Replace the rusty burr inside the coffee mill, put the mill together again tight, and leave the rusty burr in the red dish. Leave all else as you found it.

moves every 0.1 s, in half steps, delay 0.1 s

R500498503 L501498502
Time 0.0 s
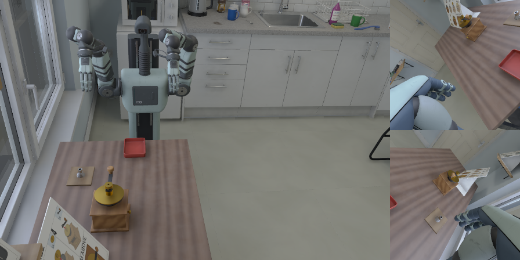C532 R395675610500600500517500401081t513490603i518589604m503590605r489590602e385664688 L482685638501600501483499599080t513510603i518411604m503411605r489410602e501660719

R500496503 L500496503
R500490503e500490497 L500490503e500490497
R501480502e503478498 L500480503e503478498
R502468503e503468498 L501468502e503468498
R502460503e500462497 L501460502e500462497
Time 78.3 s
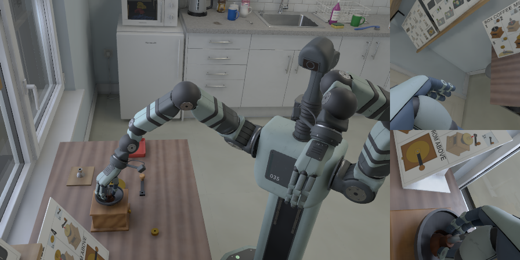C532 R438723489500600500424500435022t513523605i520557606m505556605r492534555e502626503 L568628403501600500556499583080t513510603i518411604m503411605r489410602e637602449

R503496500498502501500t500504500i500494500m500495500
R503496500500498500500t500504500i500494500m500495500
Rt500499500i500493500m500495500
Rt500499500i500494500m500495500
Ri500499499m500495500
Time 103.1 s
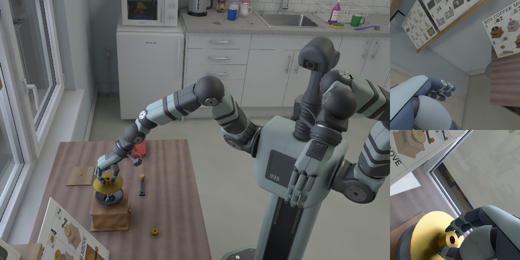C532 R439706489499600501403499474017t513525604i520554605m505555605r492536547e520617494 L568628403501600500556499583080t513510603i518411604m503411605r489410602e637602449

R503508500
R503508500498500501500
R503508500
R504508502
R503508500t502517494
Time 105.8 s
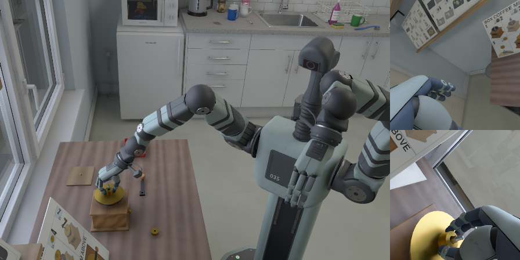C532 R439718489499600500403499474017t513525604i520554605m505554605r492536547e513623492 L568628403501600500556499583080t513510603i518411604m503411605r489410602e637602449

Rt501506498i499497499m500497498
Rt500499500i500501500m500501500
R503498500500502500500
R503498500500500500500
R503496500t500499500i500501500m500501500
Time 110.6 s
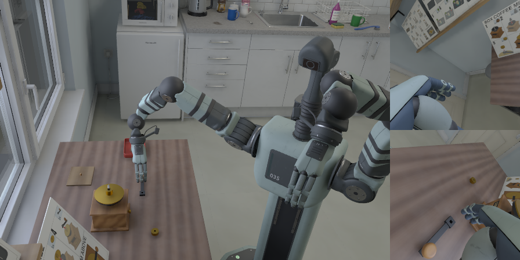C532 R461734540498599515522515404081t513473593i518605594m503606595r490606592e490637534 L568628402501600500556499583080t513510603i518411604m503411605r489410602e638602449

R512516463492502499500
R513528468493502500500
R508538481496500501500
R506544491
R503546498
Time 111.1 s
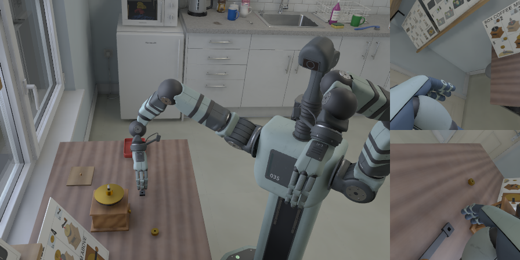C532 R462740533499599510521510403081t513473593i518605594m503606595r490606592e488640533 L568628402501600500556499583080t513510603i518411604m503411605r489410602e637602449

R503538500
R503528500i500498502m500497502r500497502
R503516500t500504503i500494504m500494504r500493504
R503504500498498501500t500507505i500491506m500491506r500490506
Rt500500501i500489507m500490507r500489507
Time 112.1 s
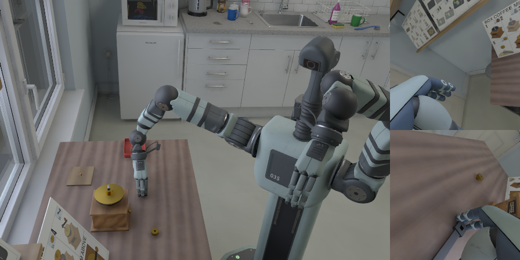C532 R462750533498600509521509403081t513472593i518590604m504597601r489593600e485647535 L568628402501600500556499583080t513510603i518411604m503411605r489410602e637602449

Rr500499500
Rr500498501
R502496503i500498501m500493502
R502470503t499504502i500497501m500491503r500498501
R503436500i500496501r500496501
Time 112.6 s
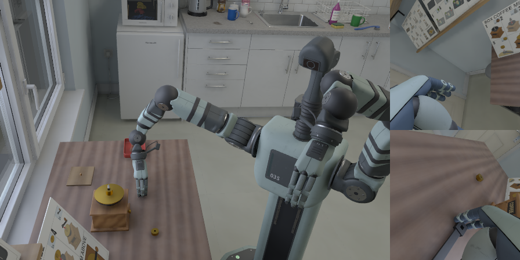C532 R462749533498600509522509403081t513477596i518586605m503596603r489595600e486647535 L568628403501600500556499583080t513510603i518411604m503411605r489410602e637602449

R503406498t499504502i500496501m500492502r500498501
R503394498t500507504i500497501m500496501r500499500
R502390499t501508503i500498500m500497500
R502410499t500499500i500506498m500499499r500498501
R503454500t500500501r500497501
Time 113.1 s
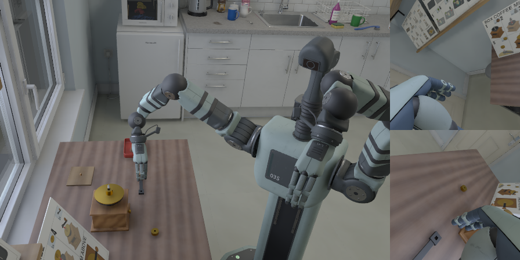C532 R462726533498600510522510403081t513485600i518579607m504585606r490591601e493632532 L568628402501600500556499583080t513510603i518411604m503411605r489410602e638602449

R501490502t500503503m500501500
Rt500506504r500496500
Rt500504502
Rt500505502
Rt500503501i500499501m500499500
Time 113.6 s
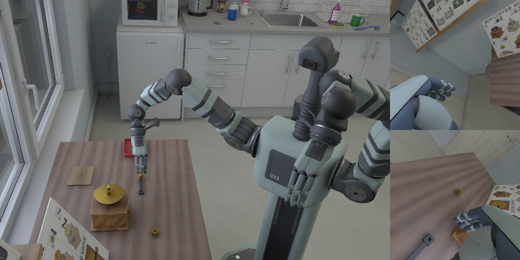C532 R462720533499600509522510403081t512488603i518585605m504586605r490586602e495629532 L567628403501600500556499583080t513510603i518411604m503411605r489410602e637602449

R501506504t500499500i500502500m500503499r500503499
R499518508501498502500t498490496i500511495m500511495r500512496
R497526512t500484491i500518490m500518491r500515494
R497526512503498500500t499485491i500517489m500516491r500516492
R498526514r500510493
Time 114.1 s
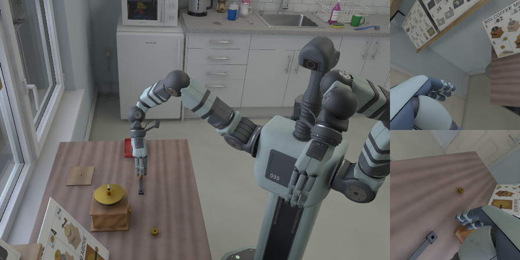C532 R461724535498599510523510403081t512482600i518593602m503596601r490596598e494631532 L568628403501600500556499583080t513510603i518411604m503411605r489410602e637602449

R500526513t499497497i500505495
R500526513501498502500t499499499
R497524512t501500499
R497524512503498500500
R498524511503498500500
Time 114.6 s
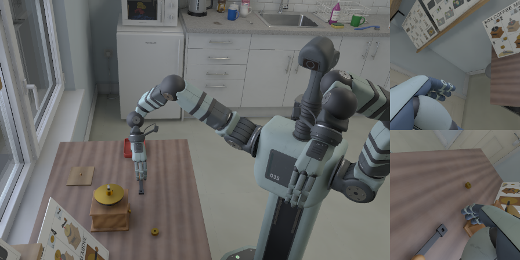C532 R460731538498599511525512404081t511473594i518605594m503605595r490606592e491636534 L568628403501600500556499583080t513510603i518411604m503411605r489410602e638602449

R500516507t501500500
R502504503
hold
hold
R506518485497500500500
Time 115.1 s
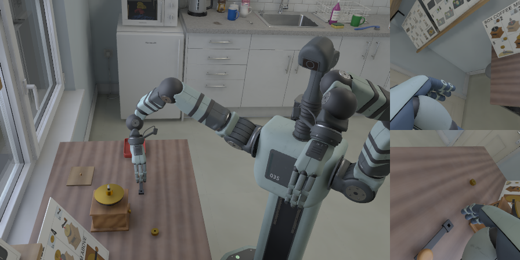C532 R460735540497599513525513404081t512474594i518605594m503605595r489606591e489639535 L568628403501600500556499583080t513510603i518411604m503411605r489410602e638602449

R510538473494502499500
R509548478494502499500
R505550494
R503544500
R503534500t500501501i500497502m500499501r500499501
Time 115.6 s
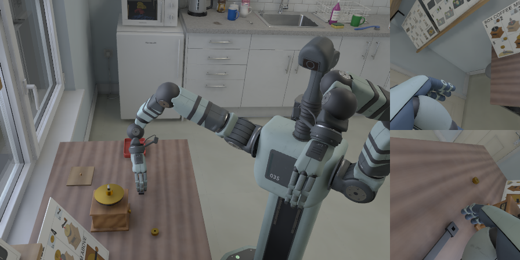C532 R461745535498600509525510404081t513474594i518605594m503605595r490606591e486645536 L567628402501600500556499583080t513510603i518411604m503411605r489410602e637602449

R502518499500498500500t500505504i500494504m500495504r500496504
R503506500t500508505i500491506m500492506r500492506
Rt500505504i500490507m500490507r500490507
R503498500500502500500t500497498i500489507m500489507r500489507
R503498500500500500500i500492504m500500499r500489505
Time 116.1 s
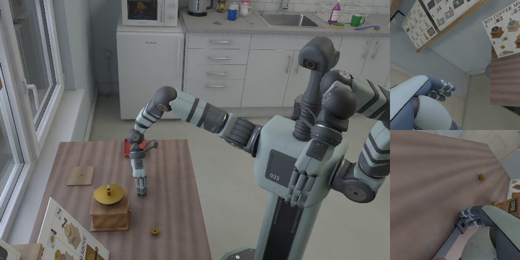C532 R461750535498600510526510404081t512477597i518597600m503600600r490599597e485648536 L568628403501600500556499583080t513510603i518411604m503411605r489410602e638602449

Ri500492503r500500499
Rt500503501i500498501m500496501r500498501
R501500502t500507504i500498501m500494503r500499500
Rr500499500
Ri499496501m500494502r500498501
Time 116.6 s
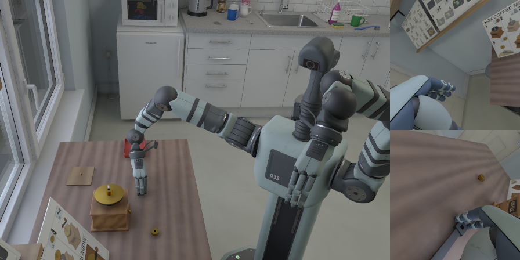C532 R461749535499600509526509404081t513476595i518587605m503596602r489594600e485648537 L568628403501600500556499583080t513510603i518411604m503411605r489410602e637602449

R503496500t499503501m500493502r501498501
R503468500t498503501m500492502r501497501
R502436499t497503501i500498501r501495501
R502408499t497504501m501491502
R504392499t497504502i500497501
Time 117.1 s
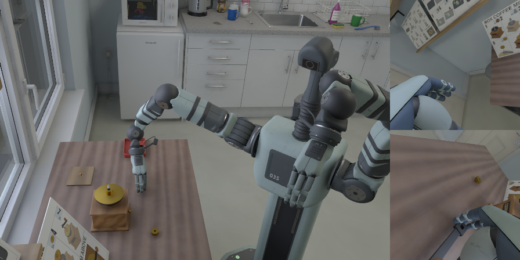C532 R461743535498600510526510404081t514480598i518584606m503597602r489594600e487644535 L567628403501600500556499583080t513510603i518411604m503411605r489410602e637602449

R502388499t497504502m501489503
R498392494t497505502i500497501
R487398480
R477406462
R461428442
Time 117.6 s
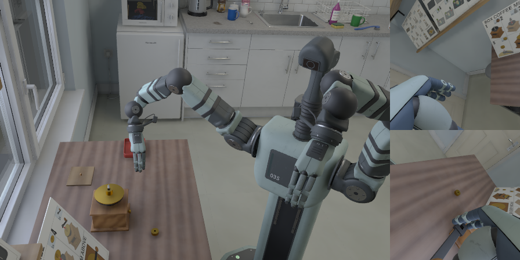C532 R459715533498600510526510404081t514480598i518581607m503596603r489594600e497627533 L568628403501600500556499583080t513510603i518411604m503411605r489410602e637602449

R449454423501502502500t496505501i500501500m501489502r500494502
R442476413
R441488412
R442494413501502502500t496503501i499498500m501489502r501494502
R447496420
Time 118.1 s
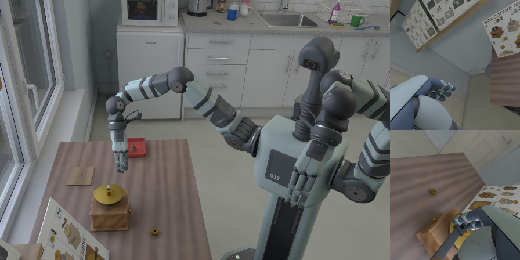C532 R446703513498599511525511404081t513481599i518581607m503597603r489595600e496628533 L567628402501600500556499583080t513510603i518411604m503411605r489410602e637602449

R460504437r501493502
R476512458500500500500
R490510480
hold
hold
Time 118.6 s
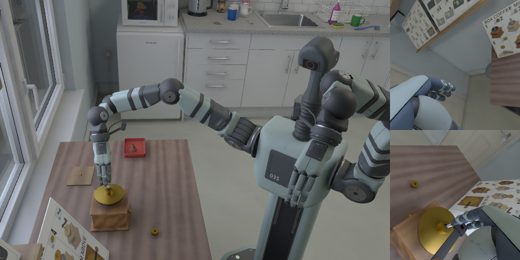C532 R436705499499599512524512404081t512480598i518579607m503596603r489594600e489637530 L567628402501600500556499583080t513510603i518411604m503411605r489410602e638602449

R504496502500500503500t498504501r501492503
hold
hold
Rr501491503
R507500500500500493500
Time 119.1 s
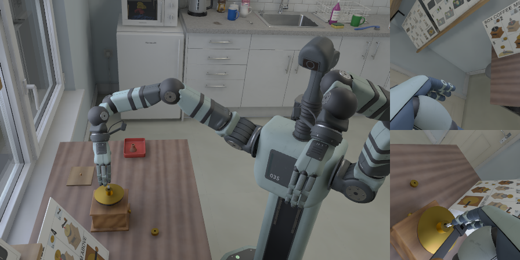C532 R436705499498599512524512404081t513481599i518580607m503596603r489594600e490637530 L568628402501600500556499583080t513510603i518411604m503411605r489410602e638602449

R513502500500498487500
R514502502502498486500r501490503
R512500503502498486500
R508502501500498490500
R506506501
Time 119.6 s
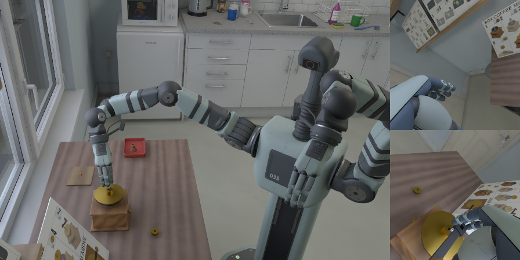C532 R438706499507599513527510404081t514481599i518580607m503596603r489594601e487642534 L567628403501600500556499583080t513510603i518411604m503411605r489410602e638602449

R506508501
R506510501
R504510502
R503496500
hold
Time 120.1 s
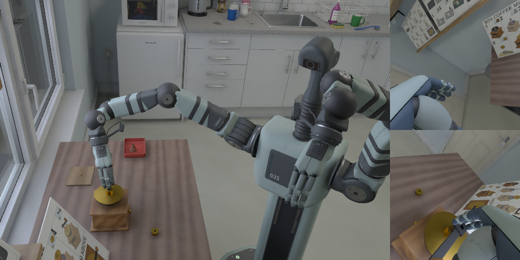C532 R438708499509599512527510404081t514481599i518580607m503596603r489594601e487644534 L568628403501600500556499583080t513510603i518411604m503411605r489410602e638602449

hold
hold
Rt495504501i500499501m502490502
hold
hold
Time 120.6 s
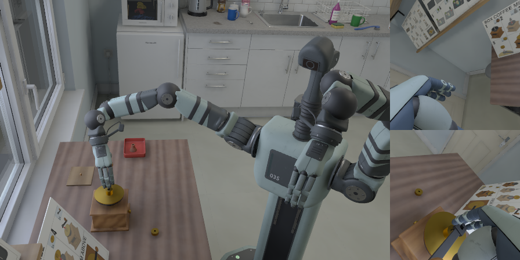C532 R438707499509599513527510404081t514481599i518580607m503596603r489594601e487643534 L568628403501600500556499583080t513510603i518411604m503411605r489410602e638602449

R503490500
R504482502
R506484501
hold
hold
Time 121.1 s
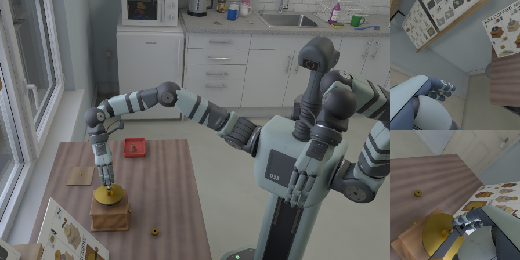C532 R438705499509599513527510404081t514481599i518579607m503596603r489594601e487643535 L568628403501600500556499583080t513510603i518411604m503411605r489410602e638602449

R503498500
hold
R503502500499498506500
R504506502497496510500
R504508502497496510500
R504508502
R503508500
